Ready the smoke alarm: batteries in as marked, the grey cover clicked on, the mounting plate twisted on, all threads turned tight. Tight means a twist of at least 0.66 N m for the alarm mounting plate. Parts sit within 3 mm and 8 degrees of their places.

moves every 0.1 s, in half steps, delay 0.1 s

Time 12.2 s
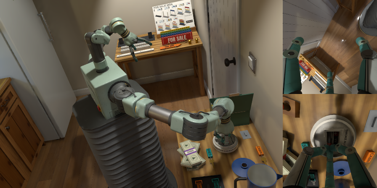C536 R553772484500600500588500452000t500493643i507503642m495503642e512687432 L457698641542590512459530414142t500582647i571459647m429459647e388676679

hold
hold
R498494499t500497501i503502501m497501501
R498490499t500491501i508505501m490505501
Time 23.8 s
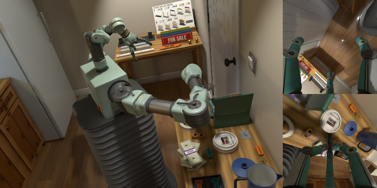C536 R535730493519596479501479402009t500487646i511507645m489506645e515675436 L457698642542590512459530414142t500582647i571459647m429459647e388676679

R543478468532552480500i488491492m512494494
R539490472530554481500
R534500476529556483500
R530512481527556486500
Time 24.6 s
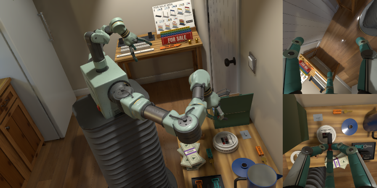C536 R547729486530595494444513418010t500487646i512506645m489506645e504681424 L457698641542590512459530414142t500582647i571459647m429459647e388676679

R520542494524560496500t500511494i487491491m511494493
R521542497524560496500i486491491m512493493
R520542498523560500500
R521544501522560502500
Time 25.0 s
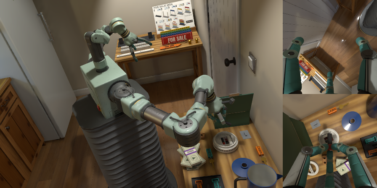C536 R551737485531595496420524446009t500487646i511506645m489506645e504685423 L457698641542590512459530414142t500582647i571459647m429459647e388676679

R521544504521560504500
R521546508521560508500
R521546511519560512500
R521546515517560515500
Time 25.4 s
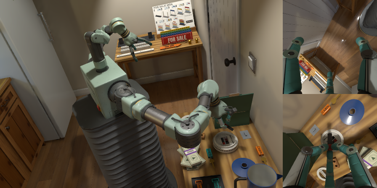C536 R555743485528596497407527473009t500487646i511506645m489506645e505687424 L457698641542590512459530414142t500582647i571459647m429459647e388676679

R522546518516560517500
R521548520513560520500
R520550522512560522500
R519550523509560524500
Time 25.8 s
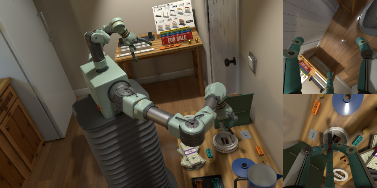C536 R558751488519598499402519507009t500487646i511506645m489506645e509691429 L457698641542590512459530414142t500582647i571459647m429459647e388676679

R519548523507558523500
R517542522505550522500
R513534517503540518500
R509520512503526511500
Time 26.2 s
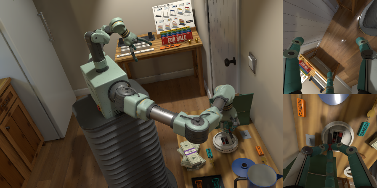C536 R561759491506600499408505538009t500487646i511506645m489506645e514695436 L457698641542590512459530414142t500582647i571459647m429459647e388676679

hold
hold
R498498499500502500500
hold
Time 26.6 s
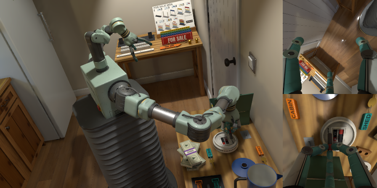C536 R562762493500600500412500548009t500487646i511506645m489506645e516697439 L457698641542590512459530414142t500582647i571459647m429459647e388676679

hold
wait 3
R496496500
hold
hold
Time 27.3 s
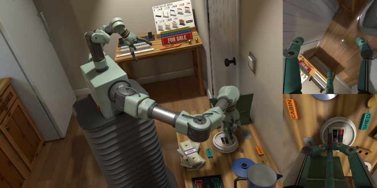C536 R562762493500600500412500548009t500487646i511506645m489506645e516697439 L457698641542590512459530414142t500582647i571459647m429459647e388676679

hold
R488512500
R478526498
R471536498499500502500
R471536498
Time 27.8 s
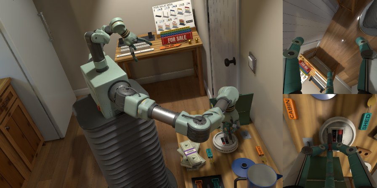C536 R560765493500600500412500548009t500487646i511506645m489506645e515699438 L457698641542590512459530414142t500582647i571459647m429459647e388676679

R479528492
R487518487
R494510487
R497506493
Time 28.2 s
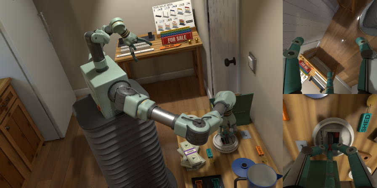C536 R557769492500600499412500548009t500487645i511507645m489506645e514700438 L457698641542590512459530414142t500582647i571459647m429459647e388676679

R497508501
R499512506
hold
Rt501511495i487489491
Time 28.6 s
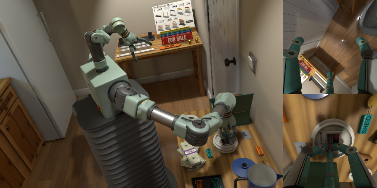C536 R557771492500600499412500548009t500487645i511507645m489506645e514701437 L457698641542590512459530414142t500582647i571459647m429459647e388676679

R497502501
Rt500494503i506504504m494504503
Rt500494503m494504504
hold
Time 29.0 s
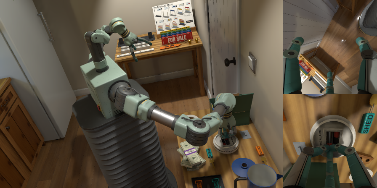C536 R557772492500600499412500548000t500491644i507503643m493503643e514701438 L457698641542590512459530414142t500582647i571459647m429459647e388676679

hold
hold
R498494499t500494500i505504500m494503500
R498490499t500491500i508505500m492505500
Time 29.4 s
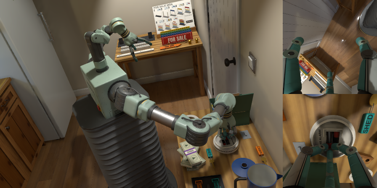C536 R557772492500600499412500548011t500486646i512507646m488507647e514701438 L457698641542590512459530414142t500582647i571459647m429459647e388676679

R498478499t500492500
R497468501
R497470501m498501500
hold
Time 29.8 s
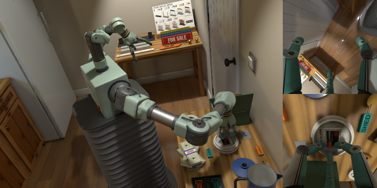C536 R557769492500600499412500548029t500477646i519511646m481511647e514700437 L457698641542590512459530414142t500582647i571459647m429459647e388676679

hold
hold
hold
R500498481t500495500i504502500m496502500
R500500462t500487500i511506500m489507500
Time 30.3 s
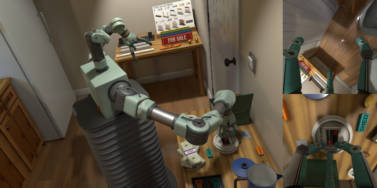C536 R557767492500600499412500548030t500477646i520511646m480511647e514699437 L457698641542590512459530414142t500582647i571459647m429459647e388676679

R501502442t500480500i518510500m482510500
R501504430t500476500i522513500m478513500
R502506428t500477500i521512500m479512500
R501510434501500498500
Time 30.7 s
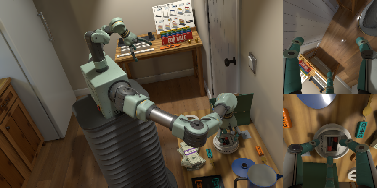C536 R557768486500600499412500548068t500457647i536521647m464521647e511698433 L457698641542590512459530414142t500582647i571459647m429459647e388676679

R501518453
R500528474i503502500
R498540487
R498546496500500500500
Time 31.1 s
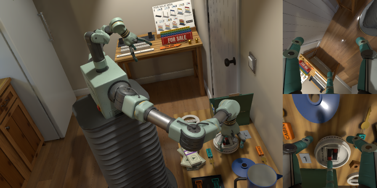C536 R558771477500600500412500548099t500442647i549528647m451529647e508698429 L457698641542590512459530414142t500582647i571459647m429459647e388676679

R497540498
hold
R495510497
R497496498
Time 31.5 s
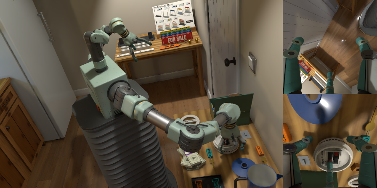C536 R558774477501600503412500548100t500442647i550529647m449529645e507699429 L457698642542590512459530414142t500582647i571459647m429459647e388676679

R497494498
Rm502499502
hold
Rm503499502
